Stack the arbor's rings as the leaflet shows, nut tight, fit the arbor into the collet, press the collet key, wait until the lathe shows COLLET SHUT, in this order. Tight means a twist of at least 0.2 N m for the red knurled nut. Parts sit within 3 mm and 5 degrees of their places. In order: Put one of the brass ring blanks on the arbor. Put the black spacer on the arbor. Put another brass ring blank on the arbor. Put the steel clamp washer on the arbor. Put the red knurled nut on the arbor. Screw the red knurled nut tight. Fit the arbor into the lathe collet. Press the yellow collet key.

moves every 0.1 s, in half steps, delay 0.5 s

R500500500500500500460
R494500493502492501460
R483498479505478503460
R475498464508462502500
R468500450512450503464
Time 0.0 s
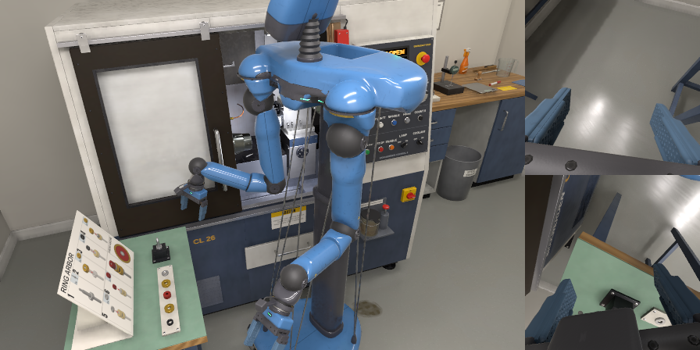C531 R413739571477597495582516445094e502706576 L487737404454572447442521579094e562706498

R465500442511446505500
R467500438511444505500
R471500435513444506500
R474500433513444506500
R477500432511444505500
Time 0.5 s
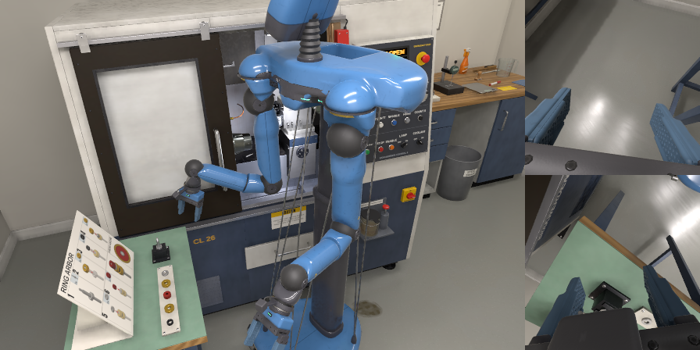C531 R408739565477597495591520464064e498706577 L488737404454572447442521579094e562706498

R479500426511444505500
R483502423513444506500
R486504423513446506500
R489504420512446508500
R494502418510444507500
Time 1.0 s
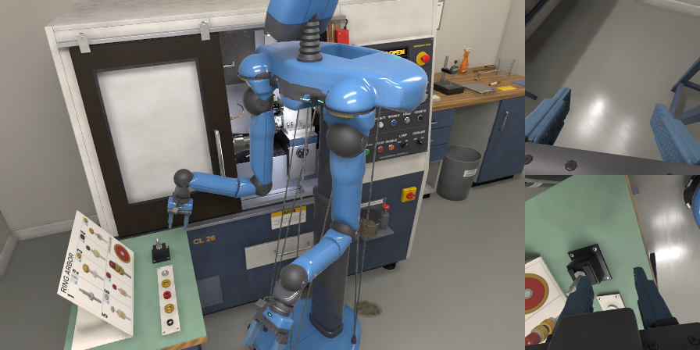C531 R400740547475597494595526519050e488707575 L487738404455572447442521579094e562706498

R500504416510444507500
R502506415512444508500
R507506415512444508500
R512506413512446508500
R518508414512446508500
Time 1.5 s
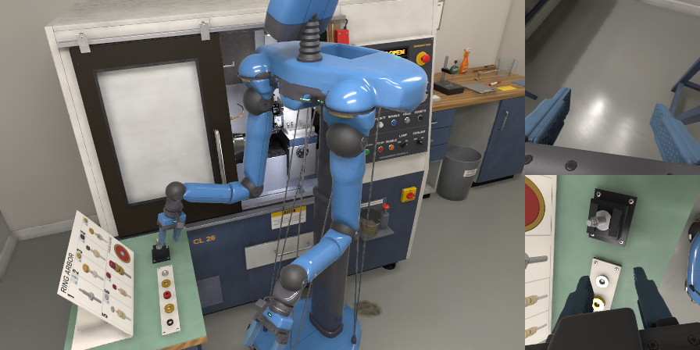C531 R396741525473596492569525568050e479706570 L487738404455572447442521579094e562706498

R521508413511444510500
R527510413511444510500
R532510413511446510500
R535510415511446510500
R539512417511446510500
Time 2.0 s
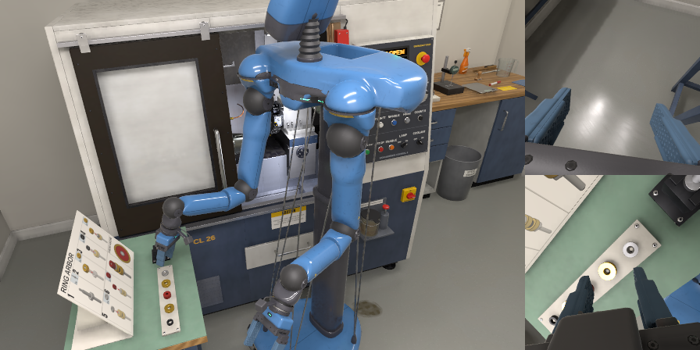C531 R398743501471595489523518596050e473704561 L487738404455572447442521579094e562706498

R538512429509454509500
R530508450507466508500
R518504471503478504500
hold
hold
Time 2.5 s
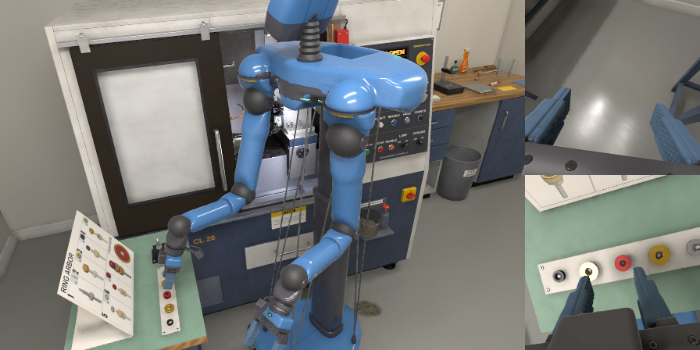C531 R406746477469594484469506595050e472701551 L487738404455572447442521579094e562706498

hold
hold
R488512497
R477526493
R472536494
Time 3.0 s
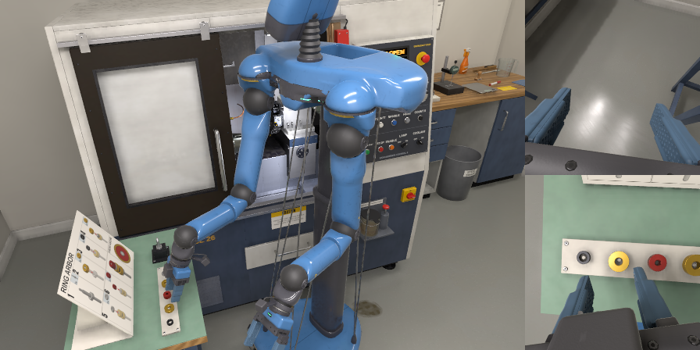C531 R412748467469593481448500585050e472700546 L488738404455572447442521579094e562706498

R473540496
R481538498
R492534498
R498534499
R500530500502500501460
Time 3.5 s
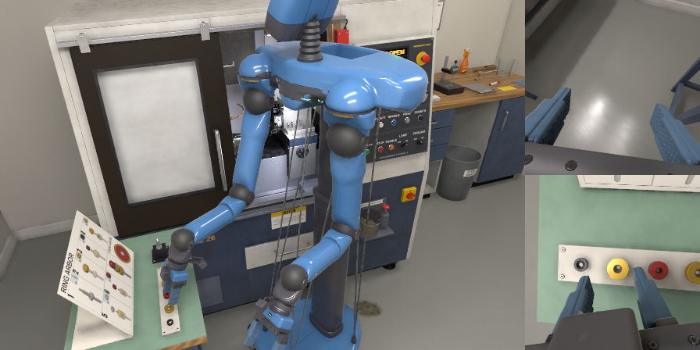C531 R409751466469593481448500585050e470699545 L488738404455572447442521579094e562706498

R500518500502500501460
R500506500499500502460
R500502500498500499460
hold
R501500503500500500500
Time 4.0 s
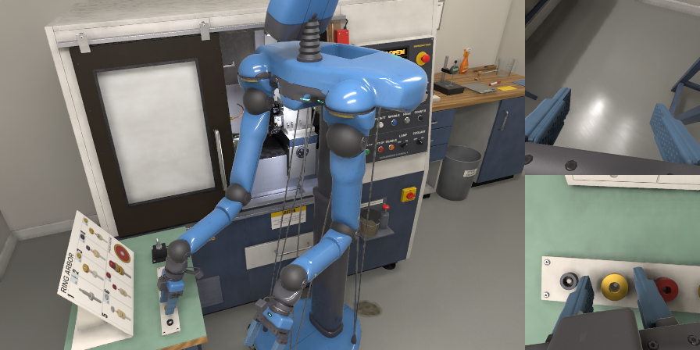C531 R405762466469593481448500586050e468697543 L487738404455572447442521579094e562706498

hold
R500500500
hold
hold
R500482500
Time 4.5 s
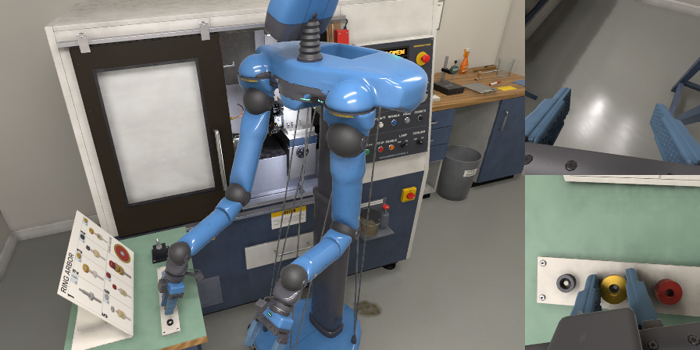C531 R405764466469593481448500585032e467697542 L487738404455572447442521579094e562706498

R499462502
R497442512500504500500
R491430529500506500500
R482432553500506500500
R472442573500506500500
R468456587502508501500
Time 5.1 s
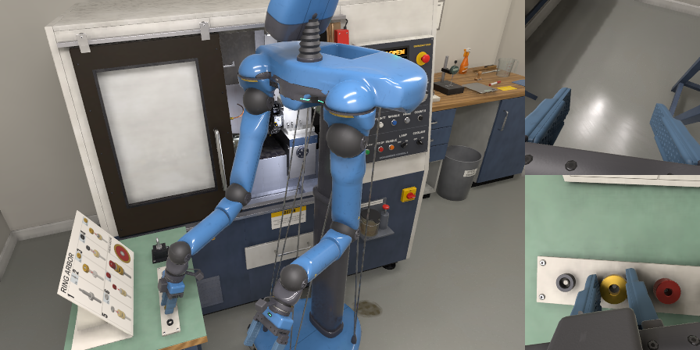C531 R405762466469593481448500585032e468697543 L487738404455572447442521579094e562706498

R465468594502508501500
R463478598500508500500
R465484598500508500500
R465488598502508501500
R465492598502508501500
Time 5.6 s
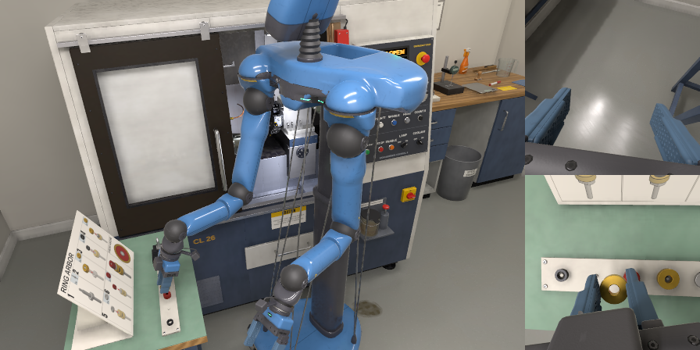C531 R401745477468593482452501588032e469700549 L488738404454572447442521579094e562706498

R465494598502508501500
R465496598502508501500
R466498597500508500500
R467500593500508500500
R474500574502506501500
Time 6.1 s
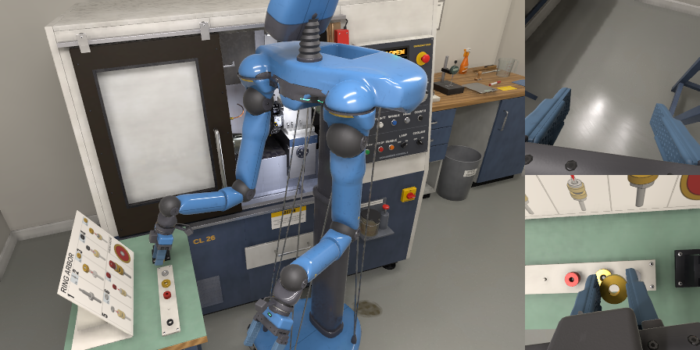C531 R391739503467593485458500591032e471703561 L487738404454572447442521579094e562706498

R482498551502504501500
R490498526
R497500507
hold
hold
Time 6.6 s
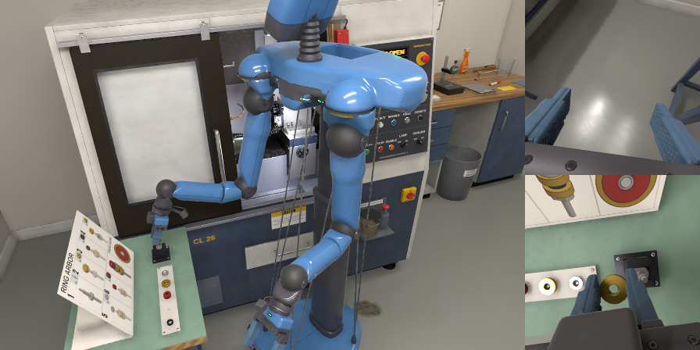C531 R382739530466593487465501594032e473705568 L487738404454572447442521579094e562706498

R501508498
R498518499
R498524499
R500526500
R500526500
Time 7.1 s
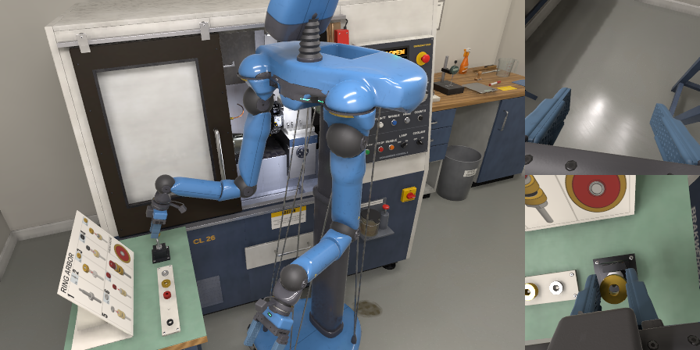C531 R379739537466593488467500594032e472705570 L487738404455572447442521579094e562706498

R500528500
R502528501
R500528500
R500526500
R500524500500502500516
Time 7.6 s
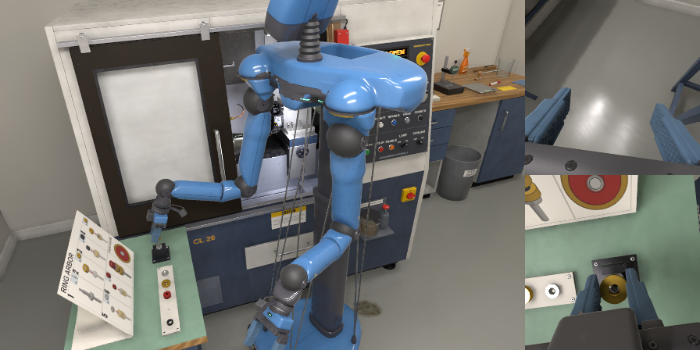C531 R379744537466593488467500594032e473705570 L487738404455572447442521579094e562706498

R500514500
R500504500500500500500
hold
hold
hold
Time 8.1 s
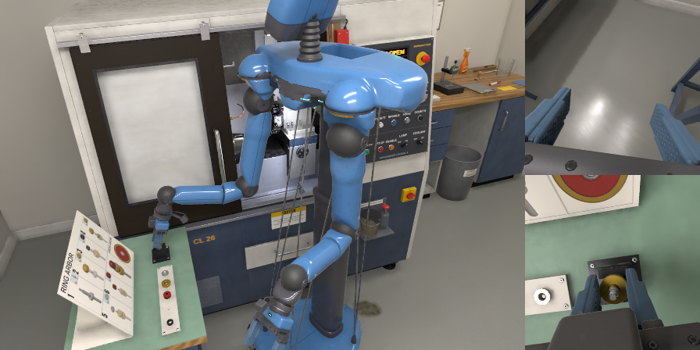C531 R379752537466593488467500594032e474705570 L487738404455572447442521579094e562706498

R500472500
R501446498500500500490
R503444495500498500500
R506458487500496500500
R514476460500490500500
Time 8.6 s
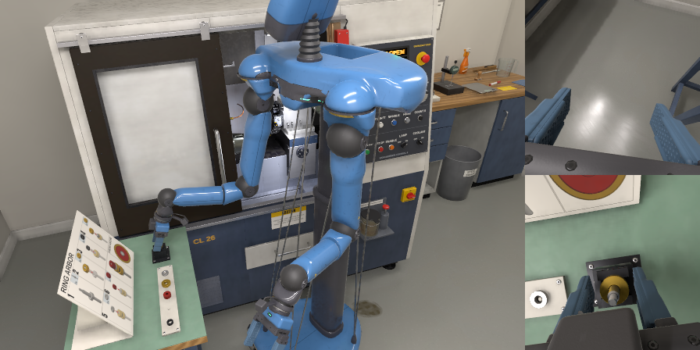C531 R379754537466593488467500595048e474705570 L487738404455572447442521579094e562706498

R524492430500484500500
R533504407500480500500
R537510398500478500500
R540512397498478499500
R539514399498476499500
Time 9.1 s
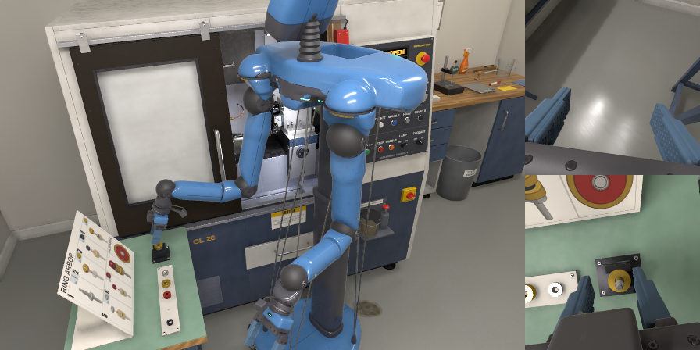C531 R380742534466593488465500594041e473705570 L487738404455572447442521579094e562706498

R539516399497476501500
R540516397497476501500
R540516397500476500500
R537516398500476500500
R539520399498478499500
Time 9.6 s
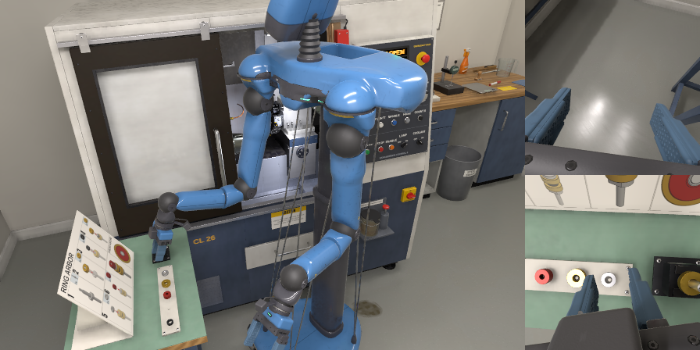C531 R390744508469593481447500585038e473704564 L487738404455572447442521579094e562706498

R540520397497478501500
R539520399497476501500
R536520404498478499500
R529516423500482500500
R521510446500486500500
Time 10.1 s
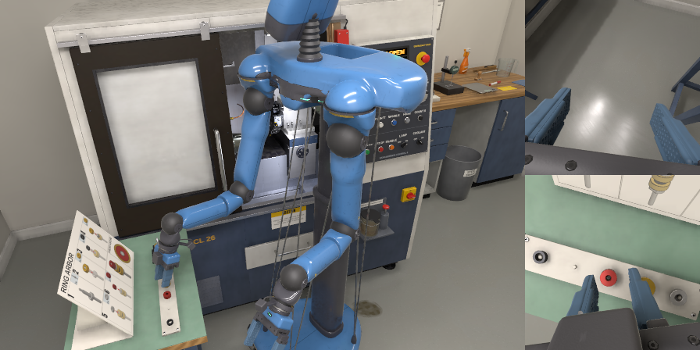C531 R400749480474593475429499571038e470702555 L487738404455572447442521579094e562706498

R511506472
hold
hold
hold
hold
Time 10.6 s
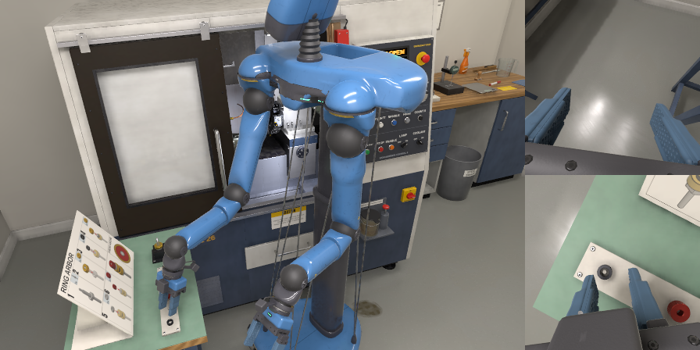C531 R410754455479593470417499556038e466696540 L487738404455572447442521579094e562706498

hold
R496514494
R492526489
R495528491
R499524497
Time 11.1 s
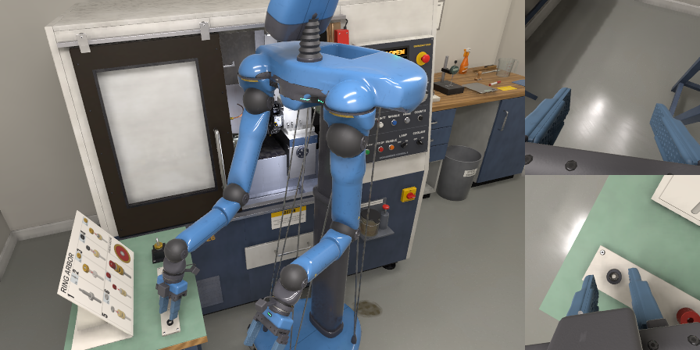C531 R411755453480593469416500555038e466695538 L487737404455572447442521579094e562706498

R500520500
R500518500499500502462
R500512500
R500504500
hold
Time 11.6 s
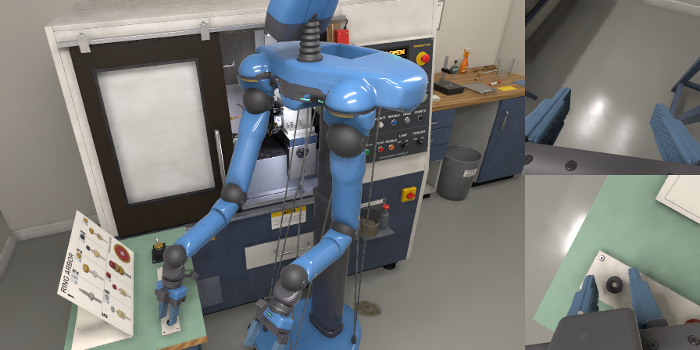C531 R410760451480593469416500555038e464693536 L487738404455572447442521579094e562706498

hold
hold
hold
hold
hold
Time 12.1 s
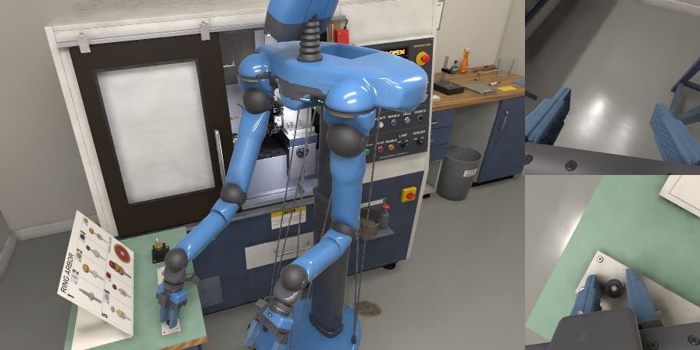C531 R410764451479593469416499555026e464693535 L487738404455572447442521579094e562706498

R500482500
R498462504500502500500
R494442517500508500500
R488432534500514500500
R479438559500518500500
R471450581501520498500
R467462595501520498500
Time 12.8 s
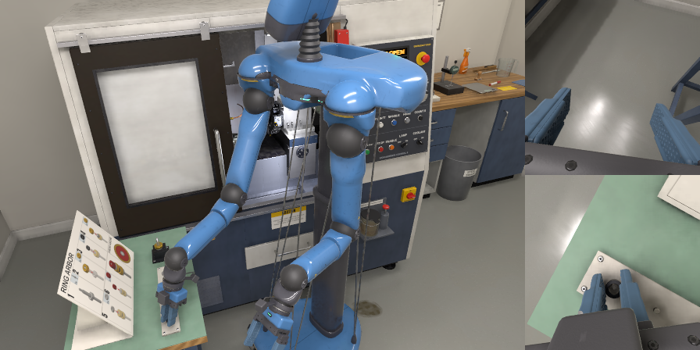C531 R410761451479593469416499555021e464693536 L487738404455572447442521579094e562706498

R466472597500520500500
R464480600500522500500
R464486600500522500500
R466490601502522501500
R466492601502520501500
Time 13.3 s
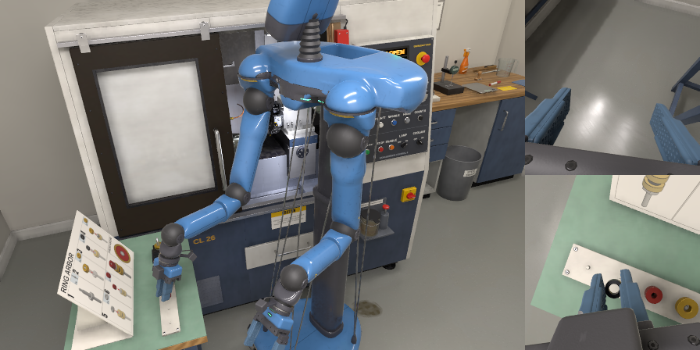C531 R404745466475593472425500567021e467698544 L488738404454572447442521579094e562706498

R463494602500520500500
R463496602500522500500
R465498603502522501500
R466498601502520501500
R466498601500520500500
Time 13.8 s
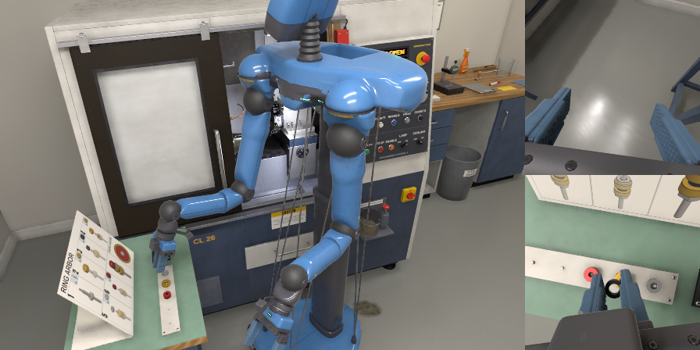C531 R395740494470593477440500580021e470703558 L487738404454572447442521579094e562706498

R467500595502520501500
R473500576502516501500
R482500553500512500500
R491500529
hold
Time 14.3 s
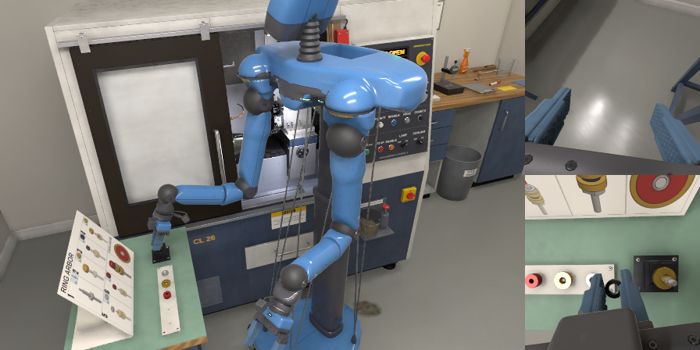C531 R385739522466593483457500590021e473705567 L487738404454572447442521579094e562706498

R500500500
hold
R500502500
R500508500
R500516500
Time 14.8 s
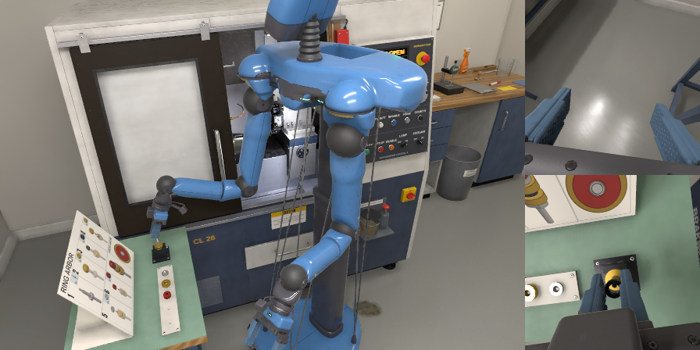C531 R379739537464593487467500594021e473705570 L487738404455572447442521579094e562706498

R501522498
R501524498
R500526500
R500528500
R500526500
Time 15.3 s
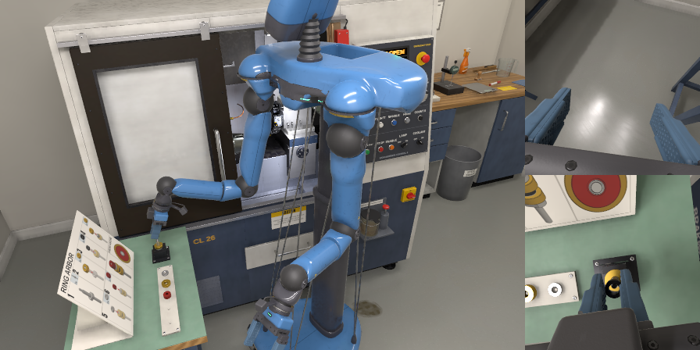C531 R379741537464593487467500594021e473705570 L487738404455572447442521579094e562706498

R500522500500500500516
R502514501
R500504500
hold
hold
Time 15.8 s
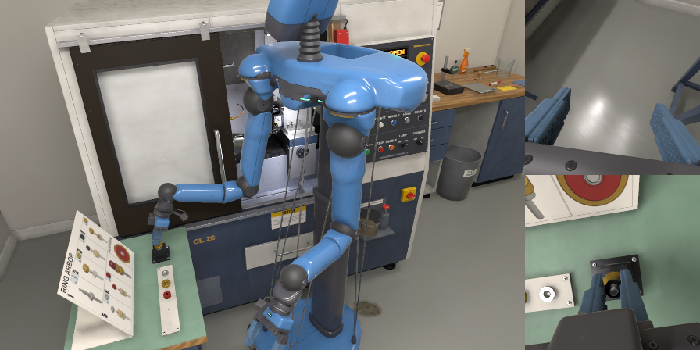C531 R379748537464593487467500594021e475705570 L487738404455572447442521579094e562706498

hold
R500476500
R500454500500500500514
R503448493500498500500
R509456482501494498500
R519476456503488499500
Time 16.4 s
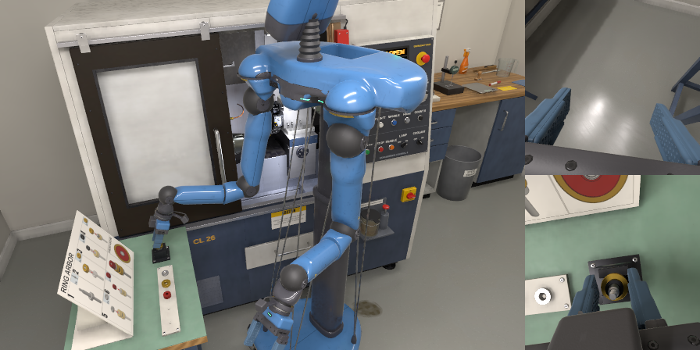C531 R379751537465593487467500594037e475705571 L487738404455572447442521579094e562706498

R530496432501484498500
R536512419502480496500
R535524415502478496500
R535532415501480498500
R534536419501480498500
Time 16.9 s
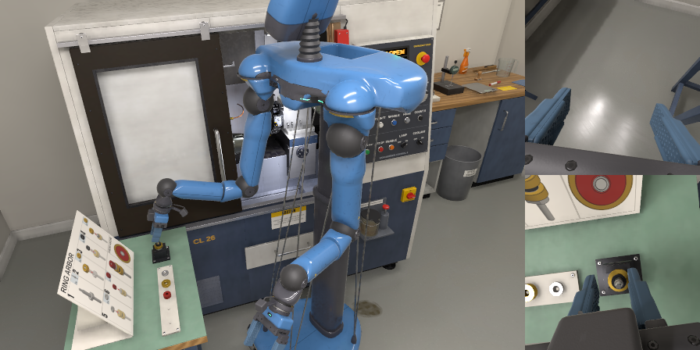C531 R380741535465593487465500594037e473705570 L487738404455572447442521579094e562706498

R534538423501480498500
R531540429499480497500
R525534443499484497500
R518526462501488498500
R509514482
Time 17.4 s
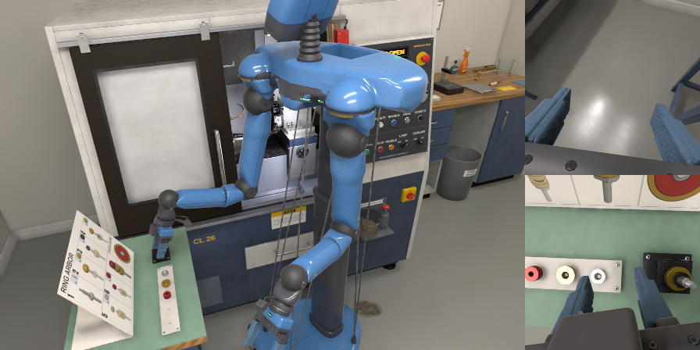C531 R389745513470594483449499586051e474704565 L487738404455572447442521579094e562706498

hold
hold
hold
hold
R495514496
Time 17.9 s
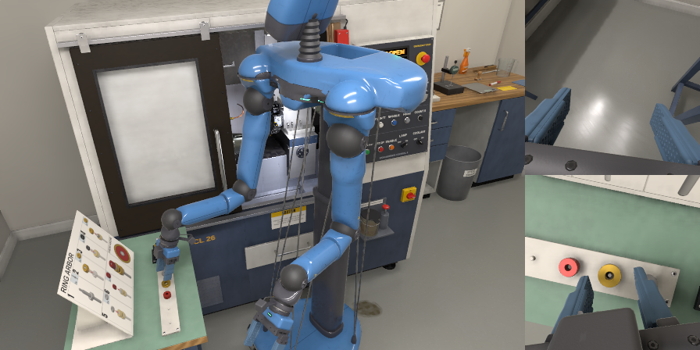C531 R397755496475595479435499576051e472703560 L487738404455572447442521579094e562706498

R493526492
R494528493
R497524496
R500522500
R499518502498500499460
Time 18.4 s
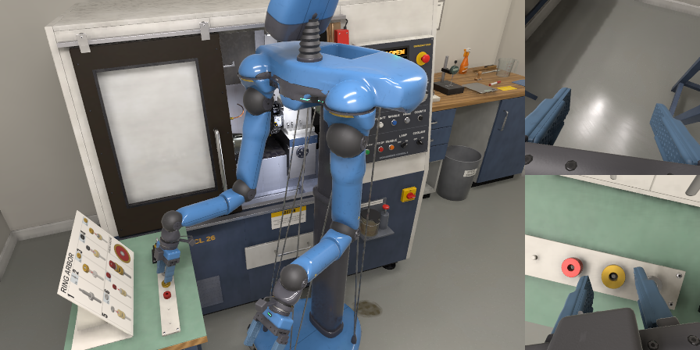C531 R397755496475595479435500576051e472703560 L487738404455572447442521579094e562706498

R501512503500500500460
R500504500499500502460
hold
R500500500500500500464
hold
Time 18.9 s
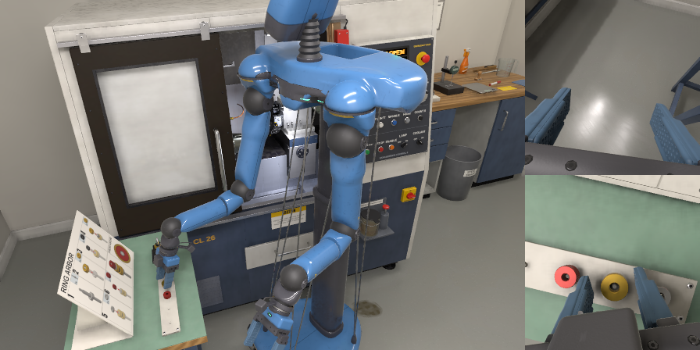C531 R396762494475595479435500576051e471703559 L487738404455572447442521579094e562706498

hold
hold
hold
hold
R502484501
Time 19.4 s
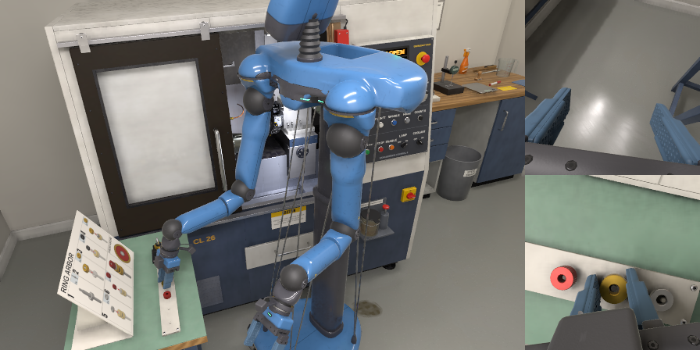C531 R395764494475594479435500576033e471703559 L488738404455572447442521579094e562706498

R501466503
R497446505500506500500
R493434514500512500500
R486430535500516500500
R477436558500518500500
R470450574500520500500
R467464584501520498500
R467478588501518498500
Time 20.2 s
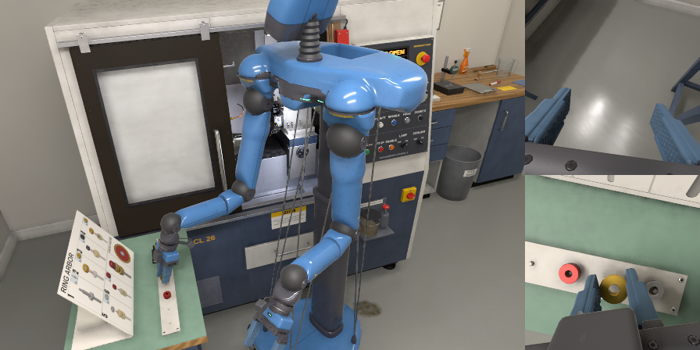C531 R395755495474594479437500578033e471703559 L487738404455572447442521579094e562706498

R465486589502518501500
R465492589502520501500
R467496584500518500500
R475500568500514500500
R482500547502510501500
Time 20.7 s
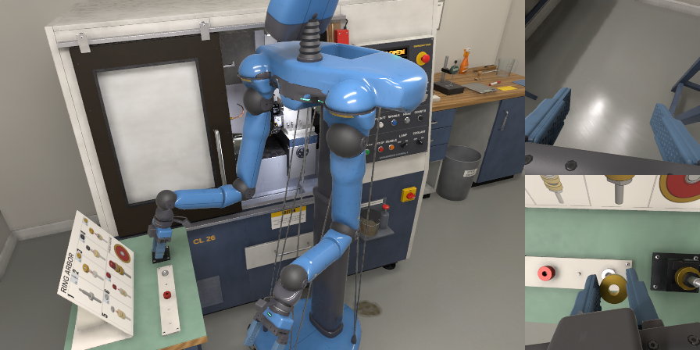C531 R388741514472594484452501588033e471704564 L487738404454572447442521579094e562706498

R491500524
hold
hold
hold
hold
